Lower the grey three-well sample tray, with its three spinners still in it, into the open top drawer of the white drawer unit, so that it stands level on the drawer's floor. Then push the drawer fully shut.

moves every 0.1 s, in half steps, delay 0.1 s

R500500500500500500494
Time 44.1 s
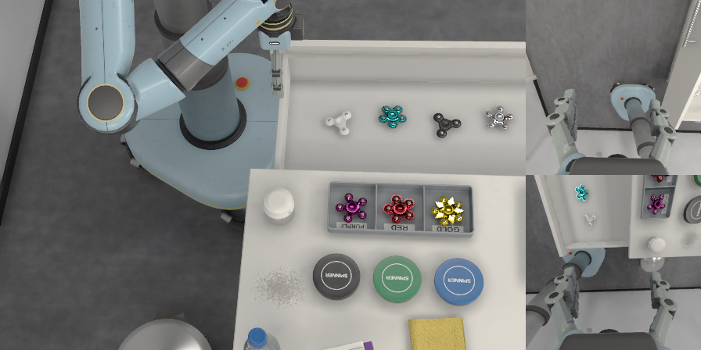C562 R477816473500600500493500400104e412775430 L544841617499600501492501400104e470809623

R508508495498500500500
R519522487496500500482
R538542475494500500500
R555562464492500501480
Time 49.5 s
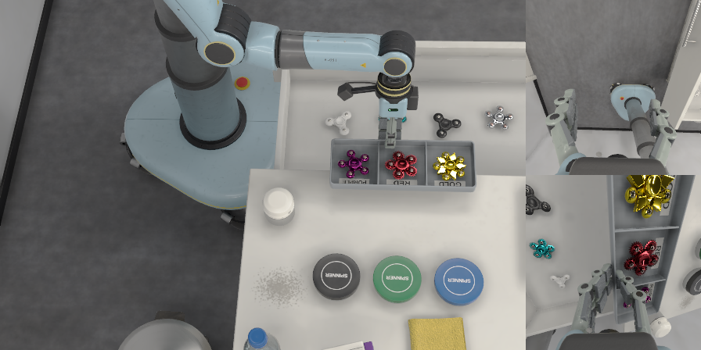C562 R530870464498597475492475403003e452811488 L544841617499600501492501400104e470809623

R497532596
R488556579
R476578550
R470588526
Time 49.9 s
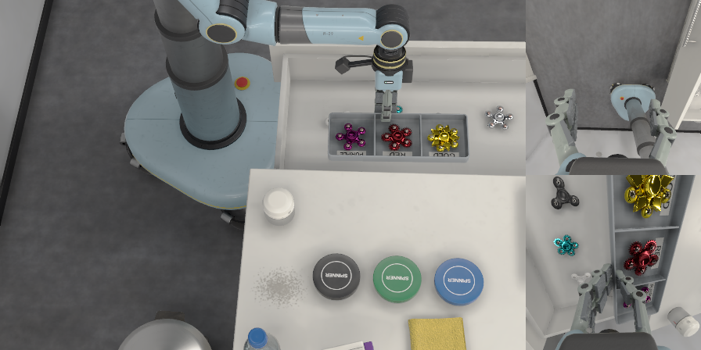C562 R529878482498597475493475404003e451814502 L544841617499600501492501400104e470809623

R467594508
R466594503
R466590501
R468584500
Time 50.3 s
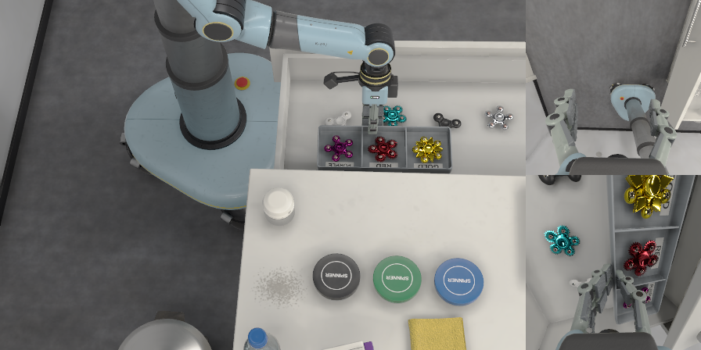C562 R523897484498597475493474404003e449815504 L544841617499600501492501400104e470809623

R474570502
R480554501
R490536499500498498500
R494528498
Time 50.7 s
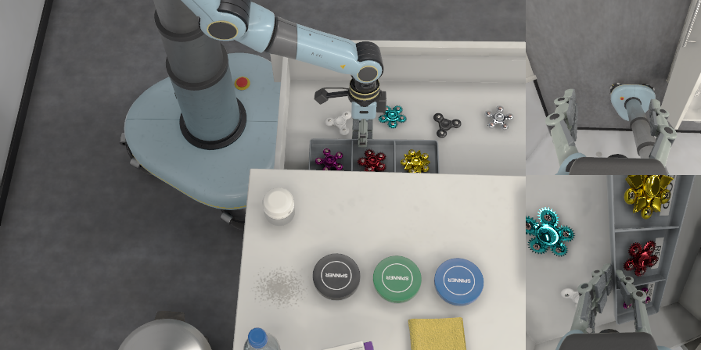C562 R519911485498597475493475404003e452813504 L544841617499600501492501400104e469809623

R498522498
R500518500
R500510500
hold
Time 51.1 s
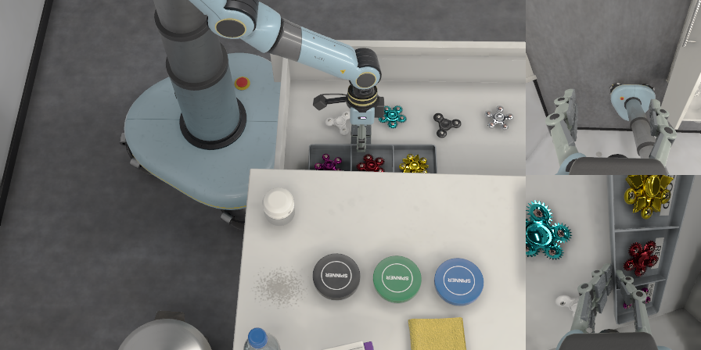C562 R518915484499597474494474404003e456811503 L544841617499600501492501400104e470809623

L500500500
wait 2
R496502500502500500510
R496498500502500500508
hold
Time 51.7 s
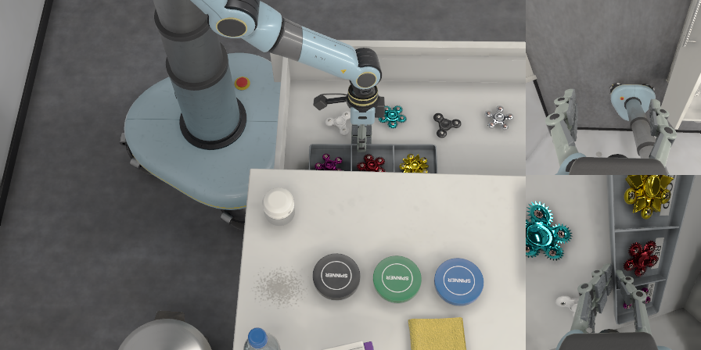C562 R518915484499597475494475403004e456811503 L544841617499600501492500400104e470809623

hold
hold
hold
hold
hold
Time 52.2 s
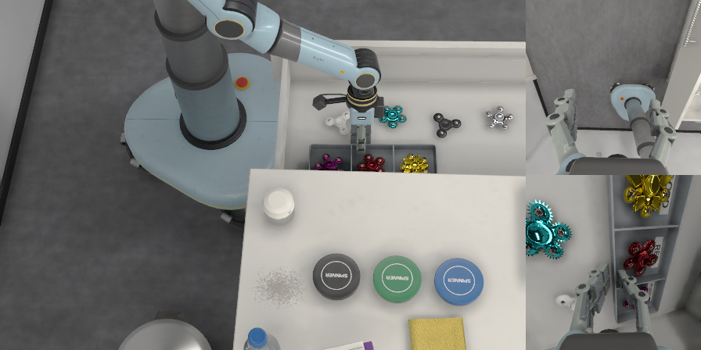C562 R518915484499597475494475403014e455812503 L544841617499600501492501400104e470809623

R500478500
R502456502500502500507
R503432510504502500500
R506422522508500499527
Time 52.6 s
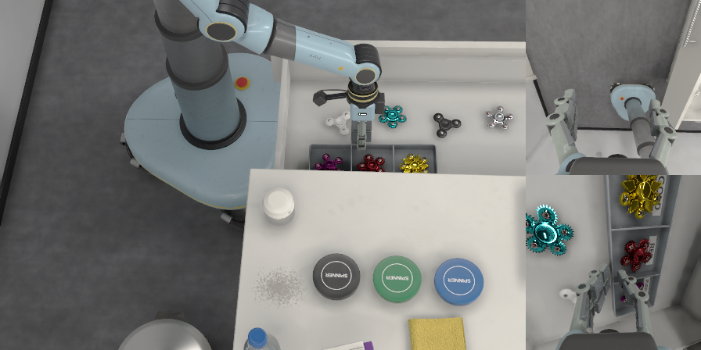C562 R518910485499597476493476403014e451814504 L544841617499600501492501400104e470809623

R511424537516500499500
R514436551522500498540
R516444559528500500537
R517446563528500500540
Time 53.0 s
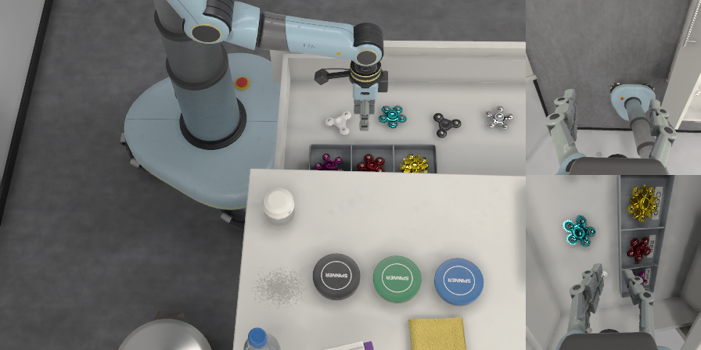C562 R520895493500599487493487401043e443817505 L544841617499600501492500400104e470809623

R517452565528502498530
R515464571530502498527
R519480589532500498500
R524492609536500497511
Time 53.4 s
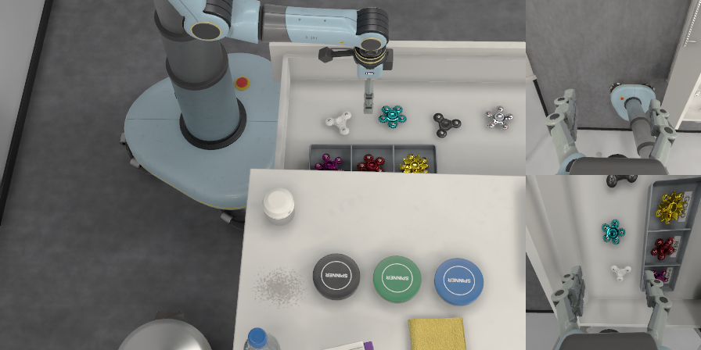C562 R523887506501600507493507401091e443817507 L544841617499600501492501400104e470809623

R523506621536500497500
R520520613534500497507
R514540581524500498500
R507556546516500499500
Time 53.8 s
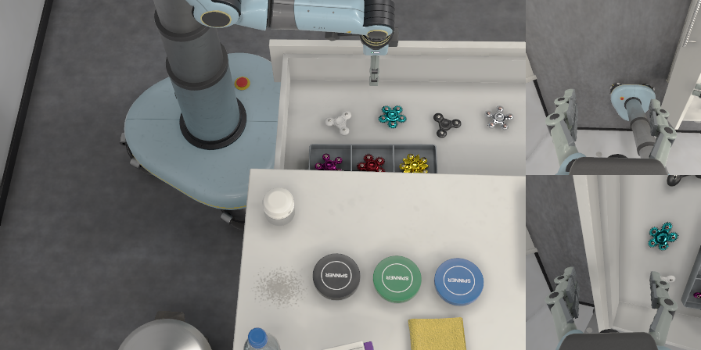C562 R527889529502595530494530405104e448815513 L544841617499600501492501400104e470809623

R501558514
R498548500
R498526496
R500510498
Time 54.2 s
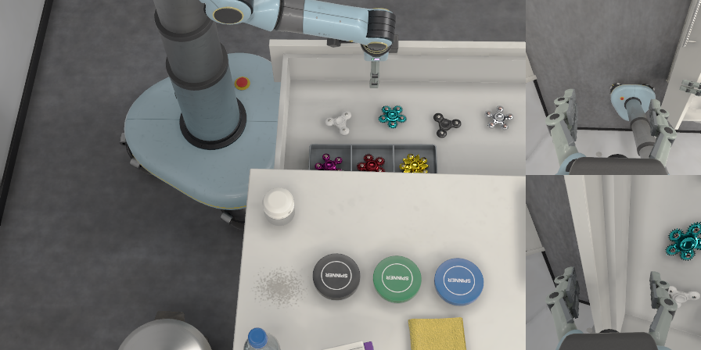C562 R528900532502594534494534406104e454812512 L544841617499600501492501400104e469809623

R500500498
hold
hold
R497500486
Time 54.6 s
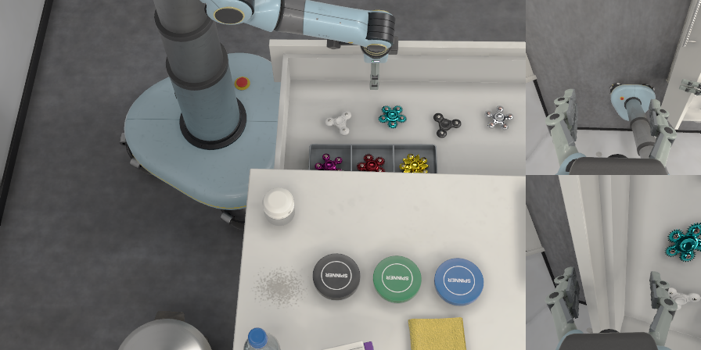C562 R528900532502594534494534406103e454812512 L544841617499600501492501400104e469809623

R496498470
R495496458494502500500
R497492454486500501500
R497488438476500502500
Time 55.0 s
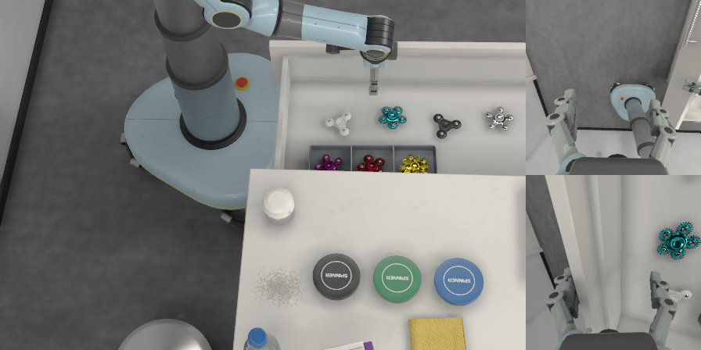C562 R527899527502595532493532405104e453813510 L544841618499600501492500400104e469809623

R496484424468500502500
R494480416464500503500 L500498498
R493478412460498503500
R494478414460498503500
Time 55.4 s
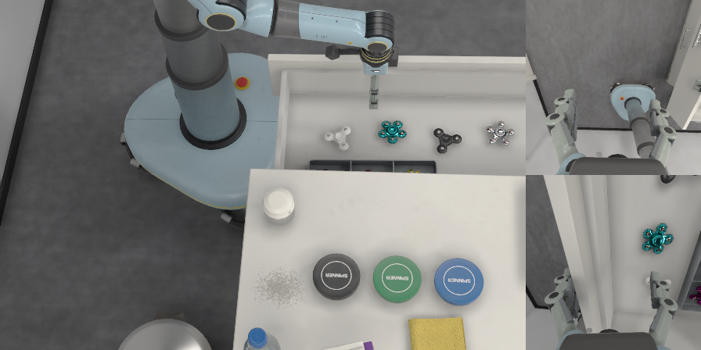C562 R526897514501599510492510401104e450814510 L545841617499600501492500400104e470809623

R494478416460498503500
R494480422460500505500
R494480424460500505500 L500500498
R497480428460498503500
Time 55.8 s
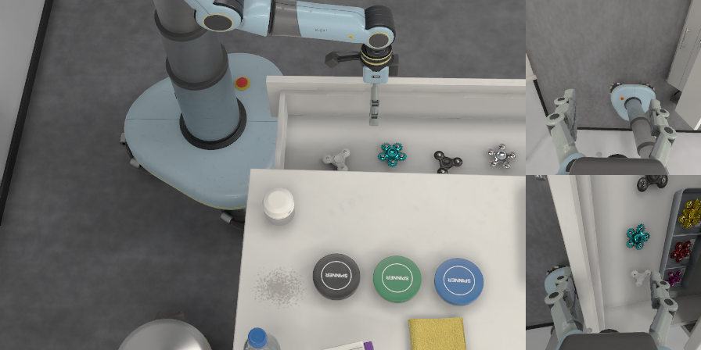C562 R525893498499598482493482402104e449815510 L544841618499600501492500400104e470809623

R497482428460498503500
R497484430460500503500
R497486432460500503500
R497486432462498503500
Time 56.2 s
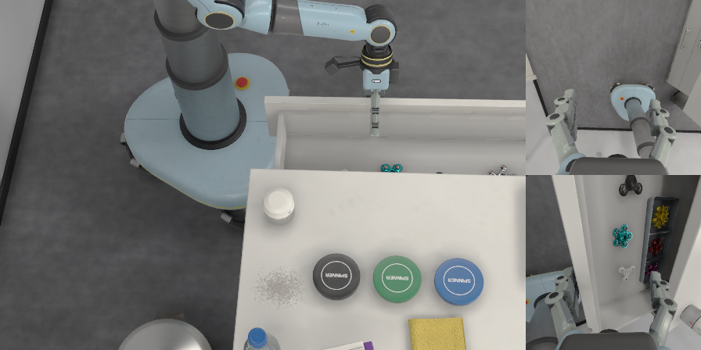C562 R524889484496590457493457410104e450814511 L544841618499600501492500400104e470809623

R495488426462498503500
R493490406466500501500
R492492386470500500500
R491494376472498502500
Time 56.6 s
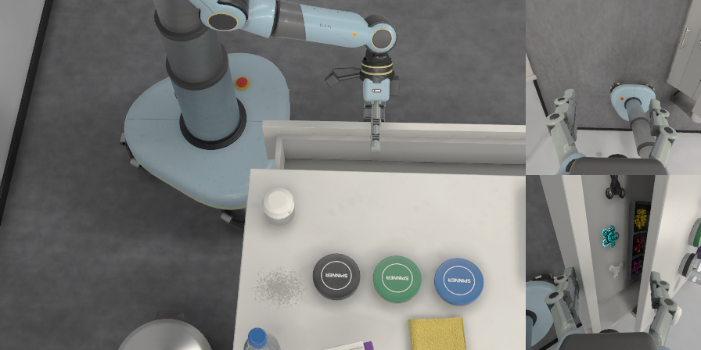C562 R523887470495578438494437422104e451814509 L544841618499600500492500400104e470809623

R491494382474498502500
R491496404478500502500
R493496426482500501500
R494496446
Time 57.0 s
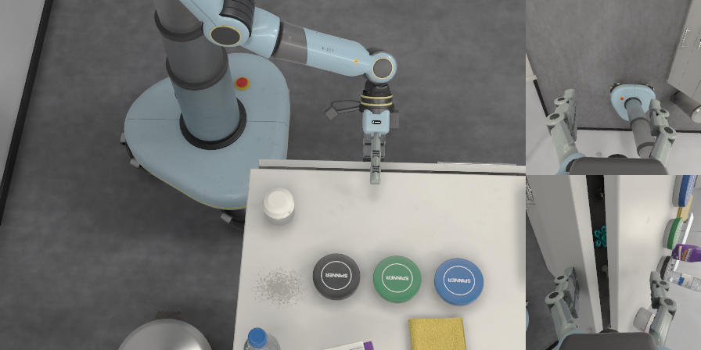C562 R522886448494567426495426433104e453812500 L545841617499600501492501400104e470809623

R495498458
R497498464498498500500
R498498468
R499498480
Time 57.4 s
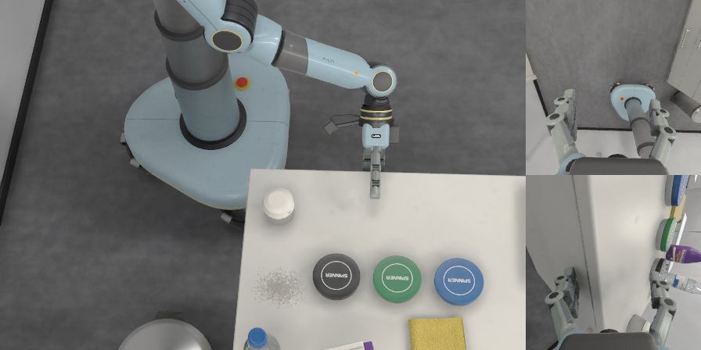C562 R521885440494564424496423436104e455811495 L544841617499600501492501400104e470809623

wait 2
R498500500
L498498500
hold
R498500500
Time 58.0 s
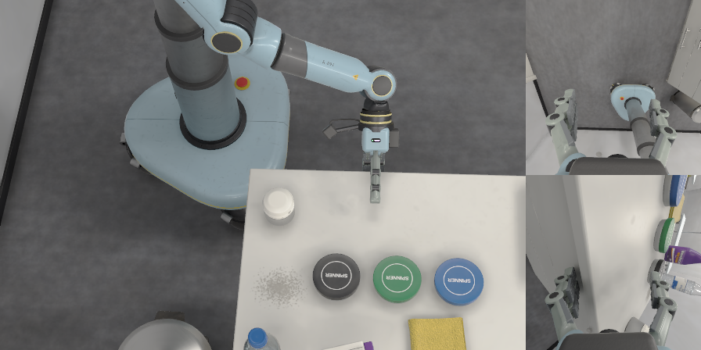C562 R521885438495564424496423436104e455811494 L544841617499600501492501400104e470809623

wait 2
R501496516
R502492532
R504482556
R505474572504500498500
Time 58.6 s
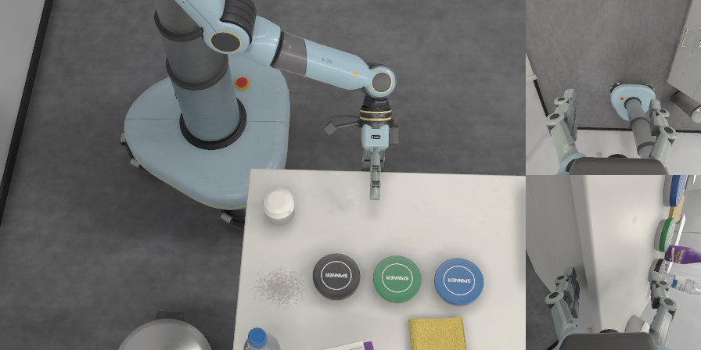C562 R521885441495564424496423436104e454812496 L544841617499600501492501400104e470809623

R506462582512502497500
R506454582518502499500
R508450576522500498500
R505454568520500499500
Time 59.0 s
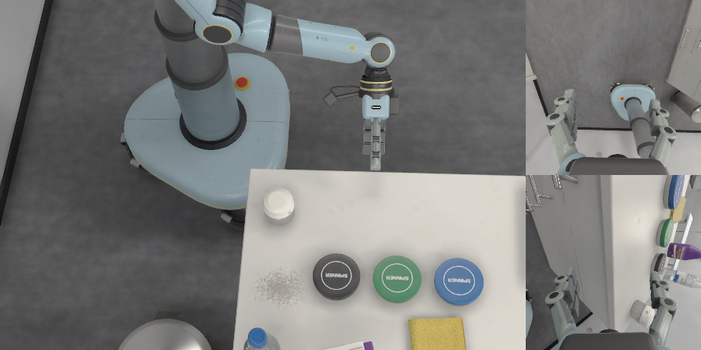C562 R522878457495570429495428430104e448815503 L544841617499600501492501400104e470809623

R504464552516502499500
R503478536510502501500
R503488518
hold
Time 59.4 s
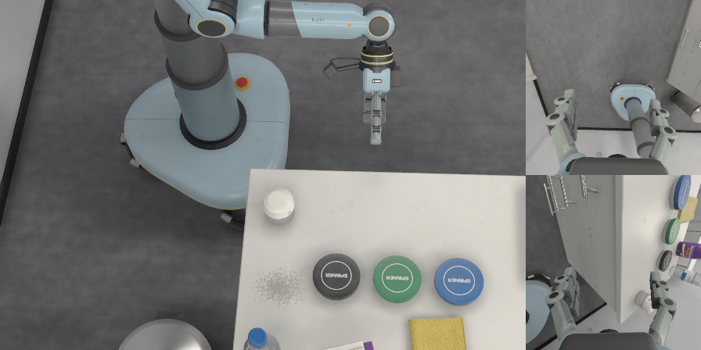C562 R523870468496578437494437422104e446816508 L544841617499600501492501400104e470809623

hold
hold
hold
hold
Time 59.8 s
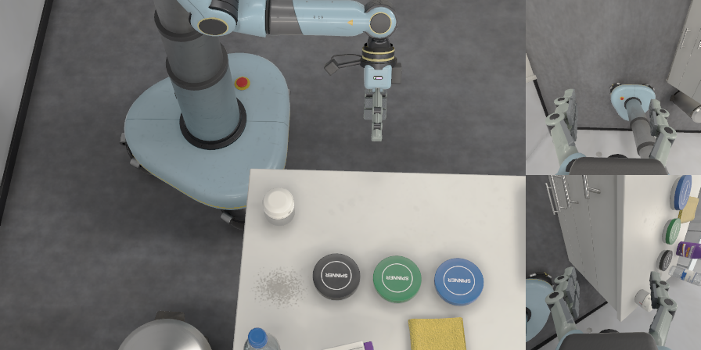C562 R523870468495578438494437422104e446816508 L544841617499600501492501400104e470809623

hold
R500498500
hold
hold
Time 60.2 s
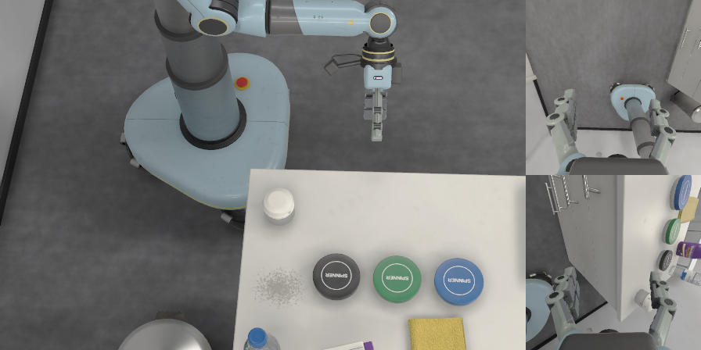C562 R523870468495578438494437422104e446816508 L544841617499600501492501400104e470809623

hold
hold
hold
hold
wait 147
done
